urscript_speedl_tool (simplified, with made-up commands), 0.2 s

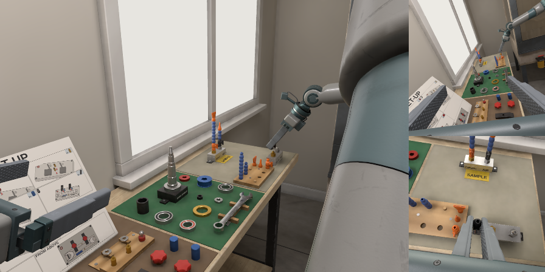R 267 427 1171, -50 82 28, 50 1 87, 16. L -207 196 388, 25 22 94, 94 19 -29, 128. Base. Camera 525, 0 31 95, 100 1 0

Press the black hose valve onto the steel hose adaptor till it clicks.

right: speedl(in_tool([-0.009, 0.199, 0.025, 0.00, 0.00, 0.00]), a=5)
right: rq_move(255)
left: speedl(in_tool([0.001, 0.001, 0.001, 0.00, 0.00, 0.00]), a=5)
left: rq_move(0)
set_base([0.000, 0.000, 0.00])
